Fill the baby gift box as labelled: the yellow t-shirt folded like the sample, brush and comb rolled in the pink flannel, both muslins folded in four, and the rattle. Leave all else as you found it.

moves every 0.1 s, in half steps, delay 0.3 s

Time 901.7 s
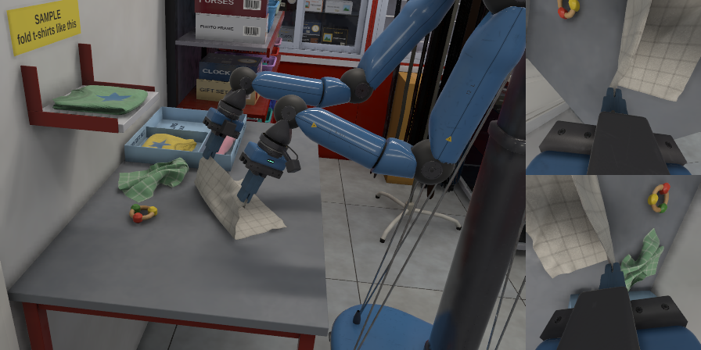C526 R469632550464592483417461460002e568579574 L496632493462592487583539539002e594594481

R529520513508500483500 L530518514506500481500
R529520513509500484500 L530520514506500481500
R529520513509500484500 L528522514506500481500
R530524514509500481500 L528524514505500483500
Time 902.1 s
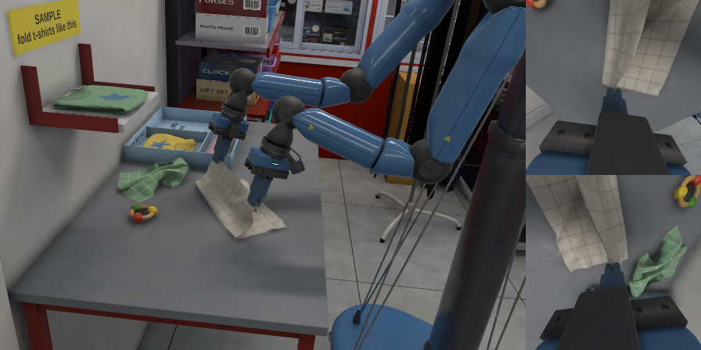C526 R475636553477597489413474458002e567579574 L503636496476597492587526542002e593594481

R526524513508500483500 L526524513505498483500
R522524512506500487500 L523524510505498486500
R516522509505500491500 L517522508504500490500
R512522505504500493500 L514522505502500491500
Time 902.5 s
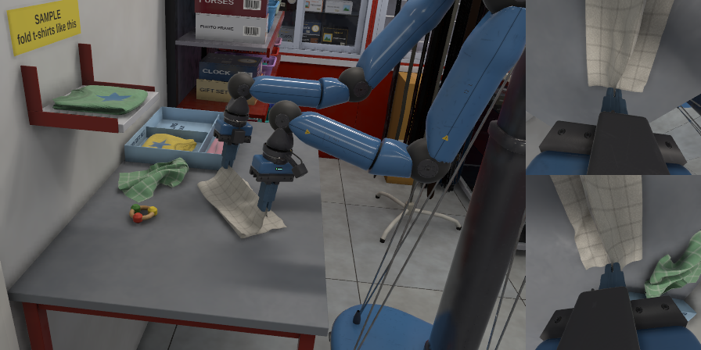C526 R481640556488599494411487457002e566578574 L508640499487599495590513542002e592594481

R509520502503500494500 L507520504503500494500
R506520503 L506520503
R501518501501500499500 L501518501501500499500
R499516499 L499516499501500499500
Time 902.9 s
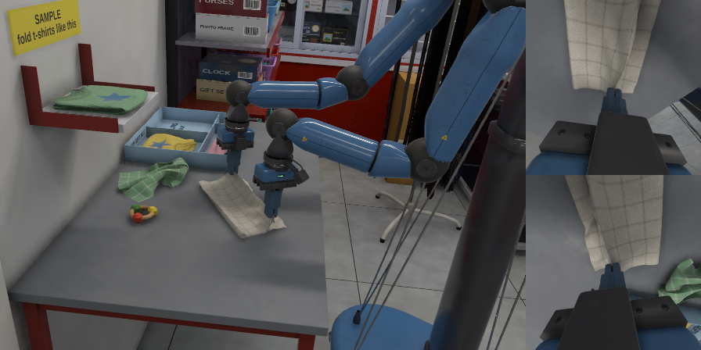C526 R485646558497600498410496457002e565577573 L512646501497600498590504543002e592594482

R493514496501500499500 L493514496501500499500
R490514496 L490514493501500499500
R488510495 L488510495
R491508495501500499500 L490508496
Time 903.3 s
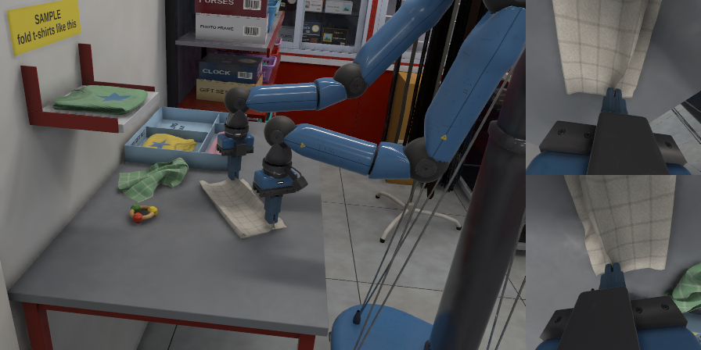C526 R485651558499600500410499457002e562575573 L513650501499600499590502543002e591593482

R496504496 L494504497
L499502499
hold
hold
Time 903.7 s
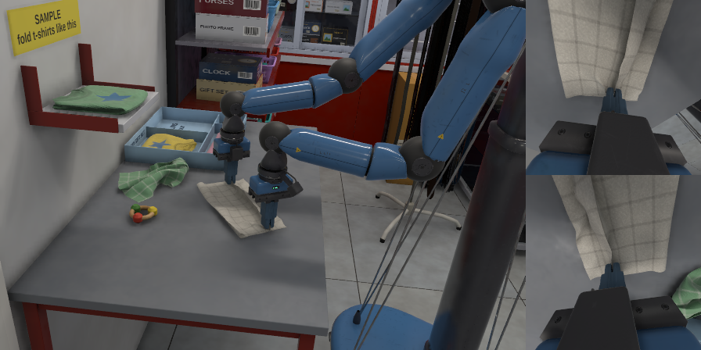C526 R483653557500600500410500457002e559572572 L510653500499600500590501543002e589593482

R500500500 L500498500500500497500
hold
L500502500500500500500
R500504500 L501504501
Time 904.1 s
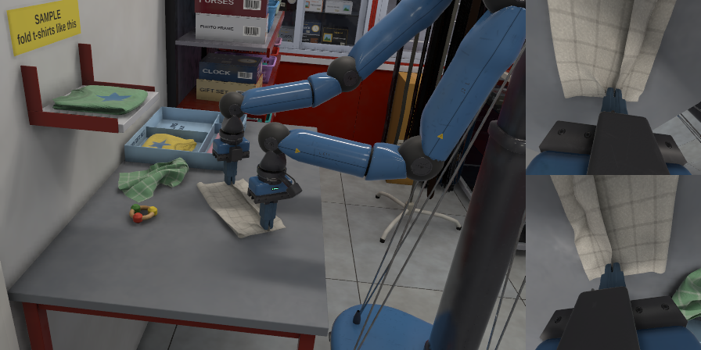C526 R483653557500600500410500457002e558571572 L510653500499600500590501543002e588593482

R501506501 L503504500
R501504501 L503506500
R503502500499500499511 L501504501500500500511
hold
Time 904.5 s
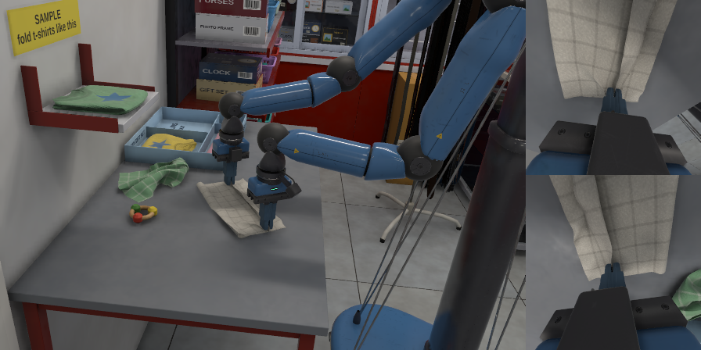C526 R483654557500600500410500457002e558571571 L510653500500600500590500543002e588593482

R501502501500500500500
hold
hold
hold
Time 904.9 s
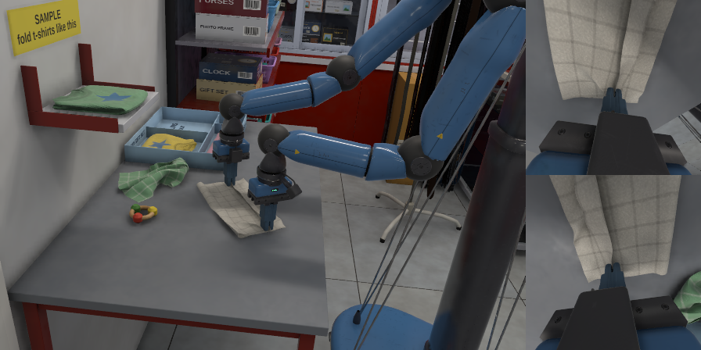C526 R483654557500600500410500457005e558571572 L510654500500600500590500543002e588593482

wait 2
R503500500500500500506 L503500500500500500506
R504500501 L504500501
R506500503500500500512 L506500503500500500512
R507500504 L507500504
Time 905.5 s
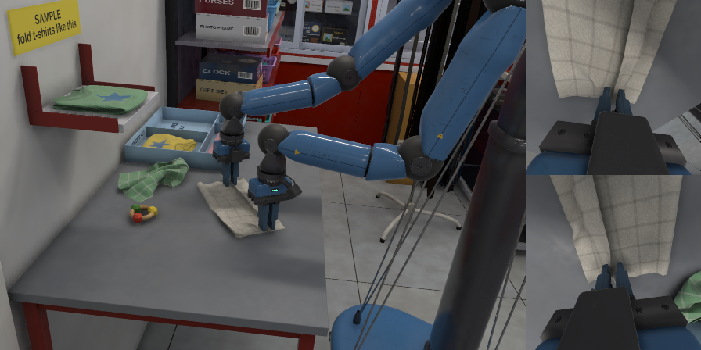C526 R483654557500600500410500457013e558571572 L510654500500600500590500543013e588593482

R507500504500500500506 L507500504500500500506
R507500504 L507500504
R507502504500500500505 L507500504500500500505
R507500504 L507500504
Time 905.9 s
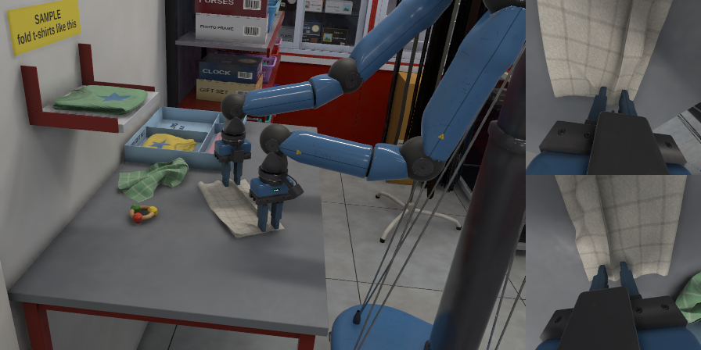C526 R484654557500600500410500457025e560573572 L512654500500600500590500543025e589593482

R507500504 L506500503
R506502503 L506500503
L506500503
R504500501 L504500501
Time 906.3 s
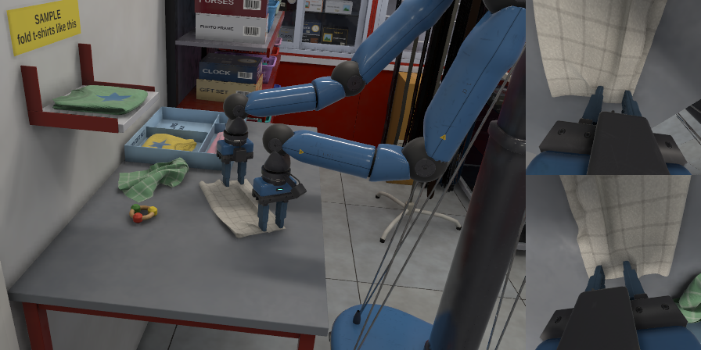C526 R486654558500600500410500457036e562575573 L513654501500600500590501543036e591593482

R503498503 L501498501
R501492501499500501500 L501490501499500501500
R501482501497500506503 L501482501499500504503
R501474501496500507500 L501476501497500506500
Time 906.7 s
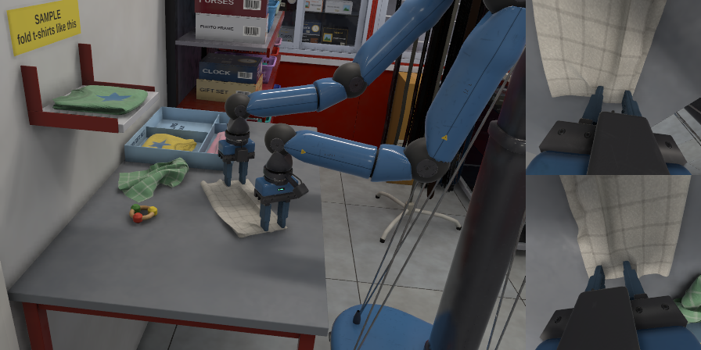C526 R487654558500600500410500457036e563576573 L514654501500600500590500543036e592594482

R500474500497500506504 L501474499496500507504
R500478500497500506500 L501476499497500506500
R500484500 L500484500499500504500
hold
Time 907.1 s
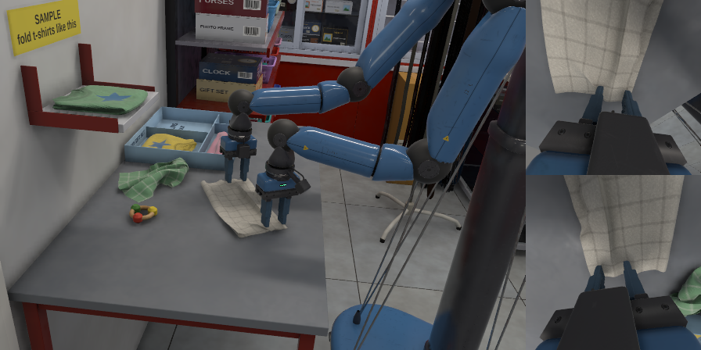C526 R487651559496600498410496457039e567579574 L514651502497600498590503543036e593594481

R499498499
hold
hold
hold
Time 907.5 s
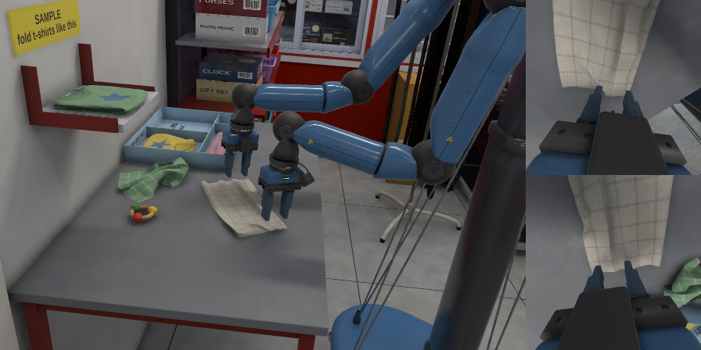C526 R487647559494600497410493457040e569580575 L515647502493600497590507543040e595594481

hold
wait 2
R508498497500508500500 L490498502500508500500
R515498495500516500500 L479498502500516500500
R520498493500522500500 L473498503500522500500
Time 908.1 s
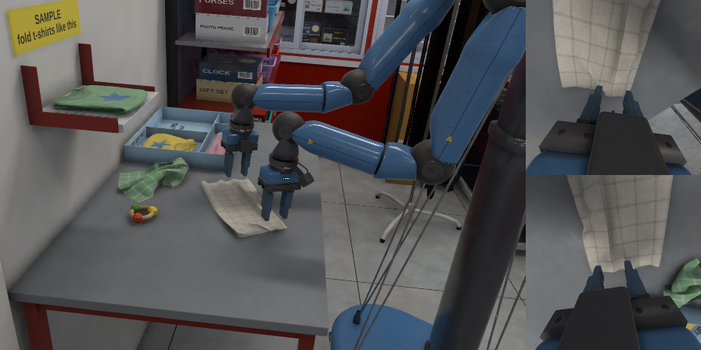C526 R487647559494600497410493457040e569580575 L514647502493600497590507543040e595594481

R522498493499526499500 L469498504501526499500
R525498493499528499500 L463496505501528499500
R527496492500530500500 L461496505503530500500
R529498492500530500500 L461496505503532500500
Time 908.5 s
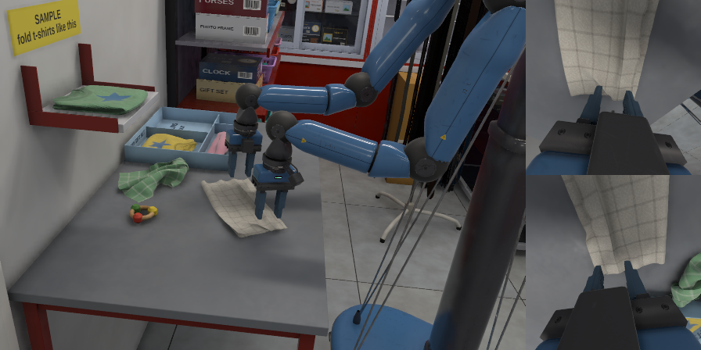C526 R491647557494600498405493469040e572582575 L510647502493600498595507531040e591593482

R528498490499532499500 L461496505501532501500
R528496490499534499500 L461496505501532501500
R528498490499534499500 L462496506501534499500
R525498490499532499500 L465498506501534499500
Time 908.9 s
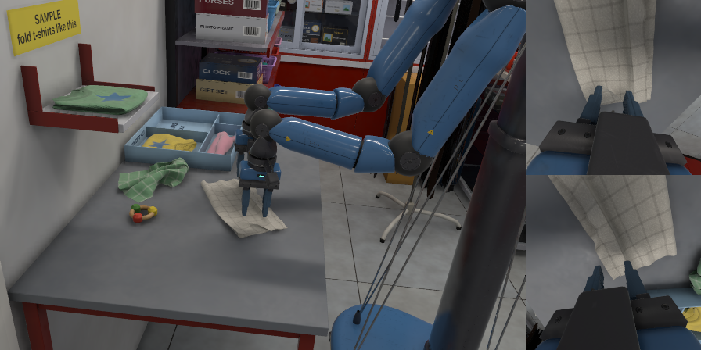C526 R497646556493600499401493492040e578585574 L501646503494600501600506507040e583591483

R522498490499530499500 L466498504500532500500
R518498489500530500500 L472498504500530500500
R515500489500528500500 L476498505501528501500
R512500487499528499500 L480498507503528500500
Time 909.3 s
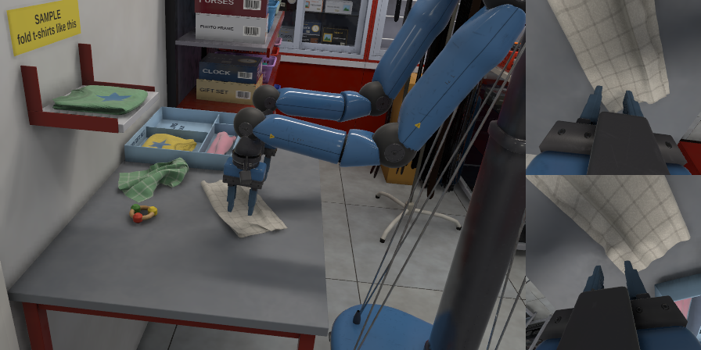C526 R502646553494600499402494518040e583588574 L493646505496600504598505482040e574588485

R509500484500528497500 L483500509501528499500
R508500483500530497500 L484500512499530499500
R508502480499532499500 L485500516499532499500
R507502477499534499500 L487500520499532499500
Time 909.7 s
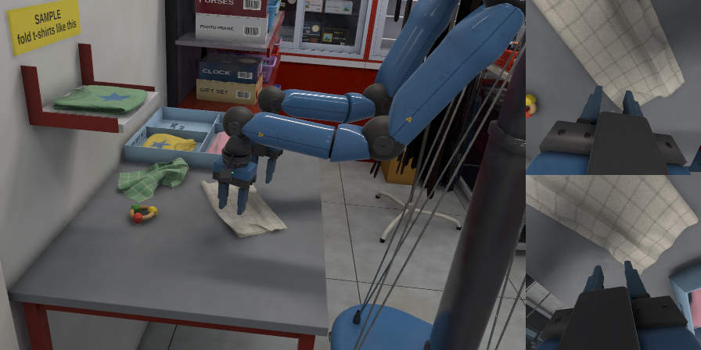C526 R505646551494600500408495540040e585589574 L487646506497600506592505460040e568584486

R509502476499534499500 L488502525499534499500
R507502474499534499500 L488502525500534497500
R506502473498534496500 L488502525500534497500
R506502473498532496500 L491502524499534499500
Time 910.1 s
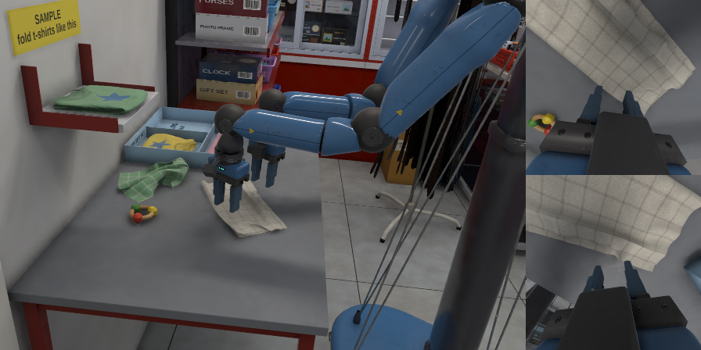C526 R507646546496600501421496561040e585588572 L484646510500600505579503439040e563581488

R504504474499532499500 L491504524499532499500
R505504477499528499500 L493504523499528499500
R505504477499524499500 L494504522499524499500
R503504481499522499500 L494504519500522500500
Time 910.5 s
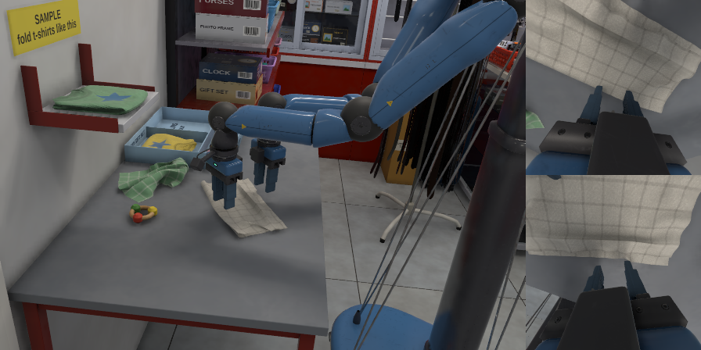C526 R508647540498600501440498580040e584587570 L482647516503600504560501420040e557576492

R502504486499518499500 L495502514500518500500
R502504489499512499500 L499504510499512499500
R502506491500508500500 L499504507500506500500
R501508496 L499508504
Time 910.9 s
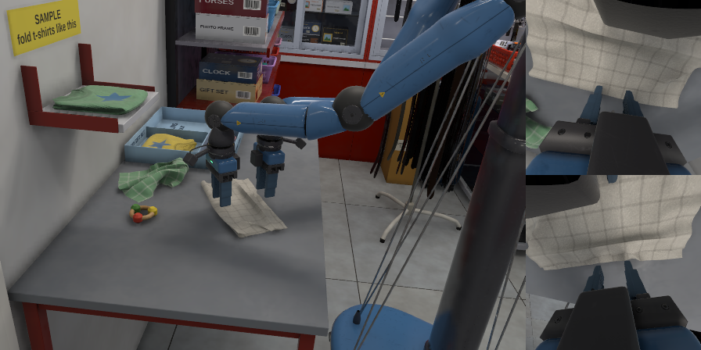C526 R509648536499600500456500590040e583586568 L480648520504600502544500410040e553572495

R500508500 L500510500500502500500
R500508500 L500508500
R500508500 L500508500
hold
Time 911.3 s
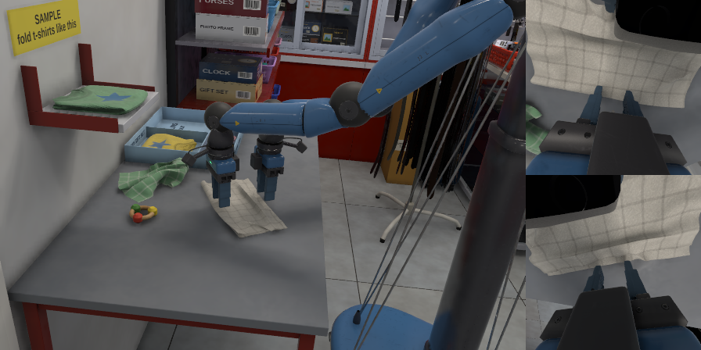C526 R509650534500600500460500592040e582586567 L480650521504600502540500408040e551570496

hold
R500500500
hold
hold
R501502501 L500502500
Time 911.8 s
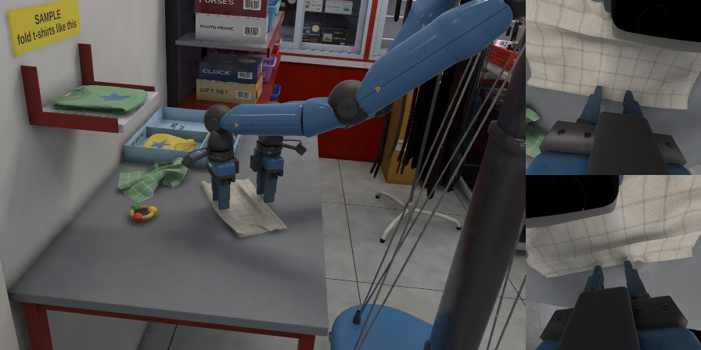C526 R509651534500600500460500592040e582586567 L480651521504600502540500408040e550569497

R503506503 L500506500
R503508506 L501506501
R502508504 L501506501
R502508504 L501508501
R500508503 L500508500
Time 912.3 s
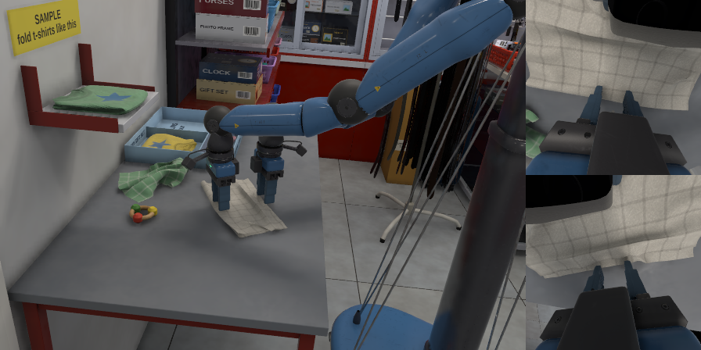C526 R509652535500600500460500592040e582586567 L480652521504600502540500408040e550569497

R501506501 L500508500
R500504500 L500506500
R500504500
hold
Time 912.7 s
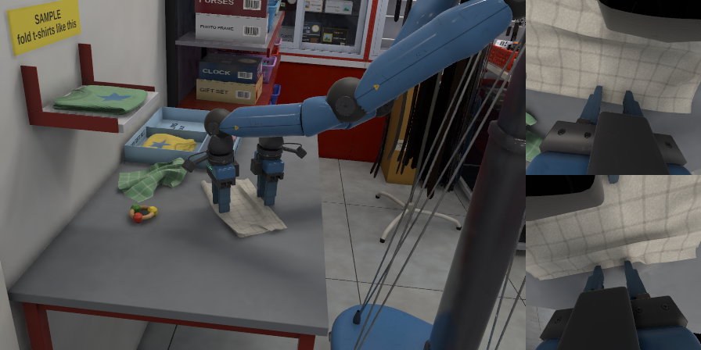C526 R510654535500600500460500592040e582586568 L480654521505600502540500408040e549568497

hold
hold
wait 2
R500502500500500500497 L500502500500500500497
hold
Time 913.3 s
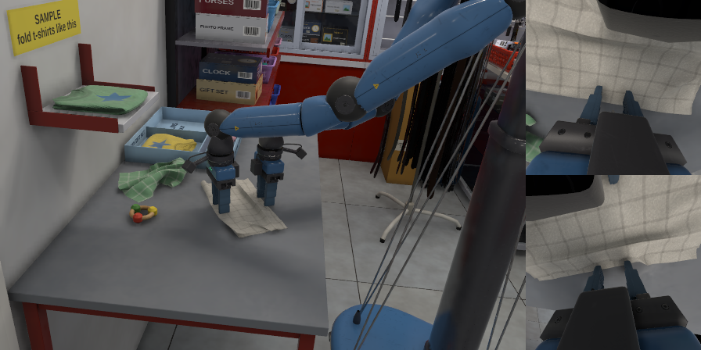C526 R509654535499600500460500592040e582586568 L480654521504600502540500408040e549568497

hold
hold
R500502500501500499497 L500502500501500499497
hold
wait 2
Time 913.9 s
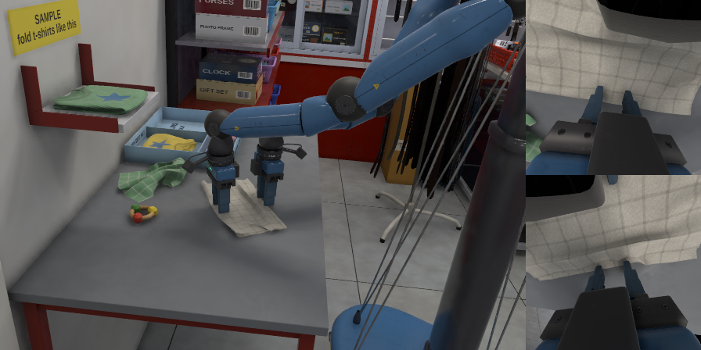C526 R509654535499600500460500592034e582586567 L480654522504600502540500408034e548567497

R500502500500500500497 L500502500500500500496
hold
hold
hold
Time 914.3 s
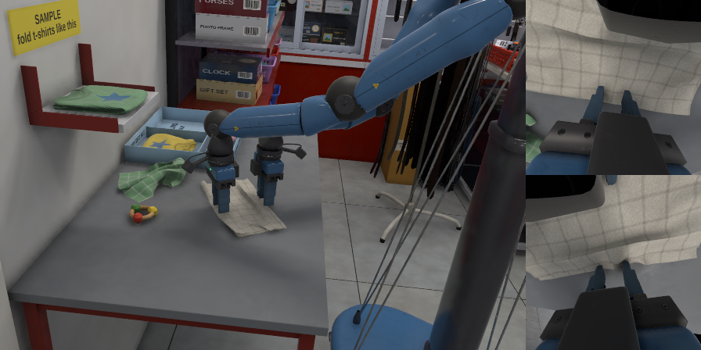C526 R509654535500600500460500592031e582586567 L480654522505600502540500408031e548567497

R501502501500500500497 L500502500500500500497
hold
R500502500
hold
hold
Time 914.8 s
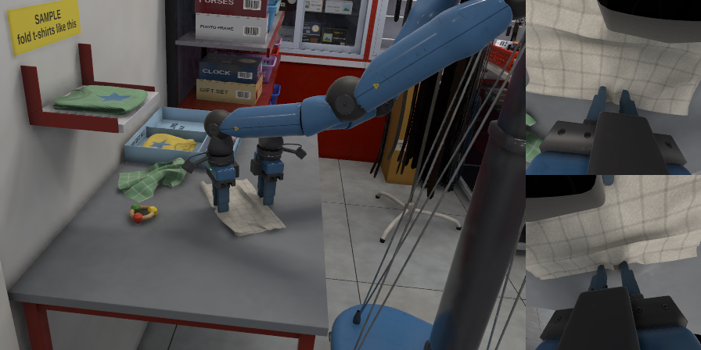C526 R509654535499600500460500592028e582586567 L480654522504600502540500408028e549568497

hold
hold
hold
hold
